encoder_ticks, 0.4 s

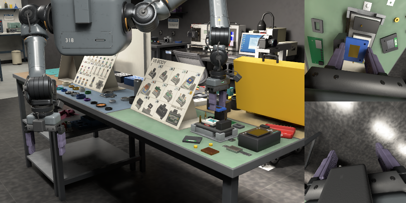R joints 25 -9 -30 83 15 -110 16, 511 -11 957, 0 0 -100, 0 -100 0, 94. L joints 24 130 -88 131 -26 -1 -41, 85 550 1000, 0 1 -100, 73 -69 -1, 47. Torso joints 682. Base. Camera 1501 492 1393, -96 -15 -26, -15 99 -2
2332,1946,1707,2995,2220,798,2236,94,2323,3526,1048,3542,1753,2035,1576,47,682,0,0,2048

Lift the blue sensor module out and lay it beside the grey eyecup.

2332,1946,1707,2996,2220,797,2236,94,2312,3489,1016,3357,1784,2164,1493,37,682,0,0,2048
